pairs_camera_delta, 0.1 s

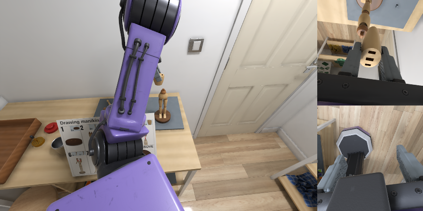R 481 361 142, 0 69 73, 47 64 -61, 94. L 1 -150 693, 38 64 67, -1 -72 69, 33. Base. Head 62 47. Camera 722, 0 -69 -73

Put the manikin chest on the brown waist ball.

R: position x=+0 y=+0 z=+0 | L: position x=+5 y=+4 z=-1 grip=-33
